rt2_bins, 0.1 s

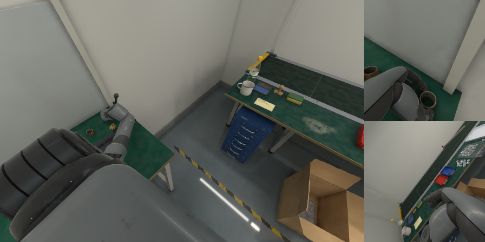R 487 -316 438, 63 76 -20, 68 -65 -34, 96, tips 17 -13 122, 29 106 123, 6 107 125, -18 107 121. L 370 752 14, 52 42 -75, 71 -70 10, 17, tips 15 -22 123, 25 -68 125, 6 -44 68, -13 -40 61. Base. Head 35 52. Camera 112 42 716, 51 35 -79, 57 -82 0

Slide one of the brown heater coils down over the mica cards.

0 128 128 128 128 128 128 0 128 128 128 128 128 128 128 128 128 128 128 128 128 127 134 128 128 128 249 128 128 128 128 128 128 128 128 127 128 128 128 128 128 128 128 128
